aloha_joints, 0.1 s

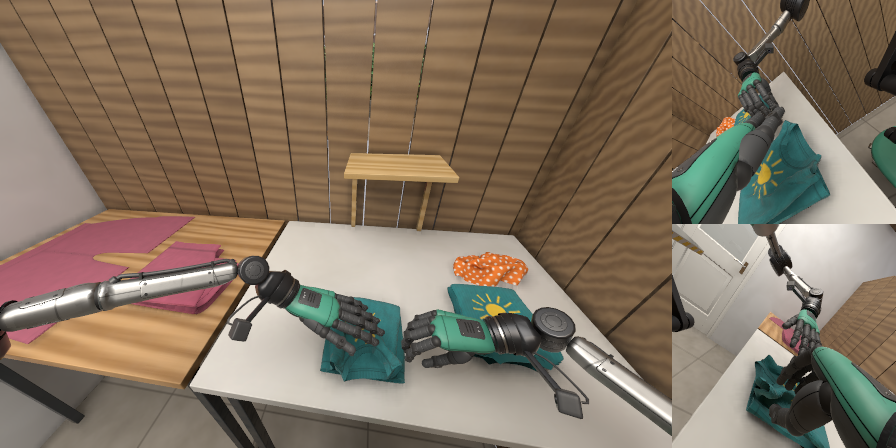R joints 21 55 -33 107 118 -59 -77, 387 -107 880, 0 50 -86, 2 86 50, 27, tips 15 26 124, 21 67 125, 4 68 125, -13 67 122, -27 70 109. L joints 74 60 -87 114 110 -44 -53, 391 73 888, 0 -18 -98, -1 98 -18, 29, tips 55 -104 74, 27 -143 97, 4 -153 102, -18 -145 97, -40 -123 85. Torso joints 269. Base. Camera 135 14 1344, 83 13 -54, 15 -99 -1
[1.290, 1.046, -1.521, 1.988, 1.924, -0.770, -0.925, 0.30, 0.055, -0.104, 0.074, 0.027, -0.143, 0.097, 0.004, -0.153, 0.102, -0.018, -0.145, 0.097, -0.040, -0.123, 0.085, 0.374, 0.959, -0.571, 1.868, 2.064, -1.034, -1.341, 0.28, 0.015, 0.026, 0.124, 0.021, 0.067, 0.125, 0.004, 0.068, 0.125, -0.013, 0.067, 0.122, -0.027, 0.070, 0.109, 0.269, 0.000, 0.000, 0.000]

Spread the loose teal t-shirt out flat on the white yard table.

[1.296, 1.046, -1.525, 1.998, 1.911, -0.778, -0.910, 0.30, 0.054, -0.104, 0.075, 0.027, -0.143, 0.097, 0.004, -0.153, 0.102, -0.018, -0.145, 0.097, -0.040, -0.122, 0.085, 0.389, 0.946, -0.580, 1.858, 2.061, -1.049, -1.340, 0.28, 0.015, 0.026, 0.124, 0.021, 0.067, 0.125, 0.004, 0.068, 0.125, -0.013, 0.067, 0.122, -0.028, 0.070, 0.109, 0.269, 0.000, 0.000, 0.000]
